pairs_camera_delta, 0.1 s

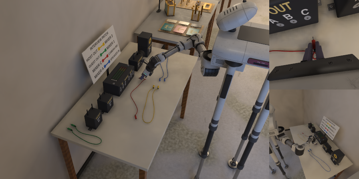R 60 -100 2158, -45 52 72, 39 -61 69, 11. Base. Camera 1361, 0 -76 -65

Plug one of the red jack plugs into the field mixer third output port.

position x=+0 y=+3 z=+3 grip=-11 | base forward=+0 left=+0 turn_left=+0.0
